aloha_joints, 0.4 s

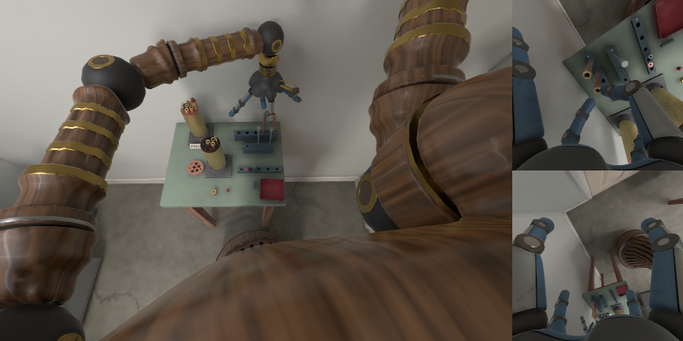R joints 30 107 84 117 72 87 -57, 108 -751 427, 0 0 -100, 0 100 0, 195, tips 0 -110 179, 109 0 179, 0 109 179, -109 0 179. L joints -10 85 -95 72 -94 84 -105, 613 -277 208, -1 0 -100, -99 12 1, 21, tips 0 20 178, 145 0 159, 0 -20 177, -143 0 160. Torso joints 467. Base. Camera 94 -28 829, 39 -16 -91, -37 -93 0
[-0.166, 1.478, -1.649, 1.261, -1.632, 1.469, -1.829, 0.11, 0.000, 0.020, 0.178, 0.145, 0.000, 0.159, 0.000, -0.020, 0.177, -0.143, 0.000, 0.160, 0.525, 1.871, 1.472, 2.038, 1.262, 1.522, -0.999, 1.00, 0.000, -0.110, 0.179, 0.109, 0.000, 0.179, 0.000, 0.109, 0.179, -0.109, 0.000, 0.179, 0.467, 0.000, 0.000, 0.000]

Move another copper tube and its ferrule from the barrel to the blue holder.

[-0.001, 1.535, -1.617, 1.506, -1.599, 1.516, -1.820, 0.13, 0.000, 0.022, 0.179, 0.147, 0.000, 0.157, 0.000, -0.022, 0.179, -0.147, 0.000, 0.157, 0.522, 1.876, 1.464, 2.037, 1.254, 1.527, -0.997, 1.00, 0.000, -0.110, 0.179, 0.109, 0.000, 0.179, 0.000, 0.109, 0.179, -0.109, 0.000, 0.179, 0.462, 0.000, 0.000, 0.000]
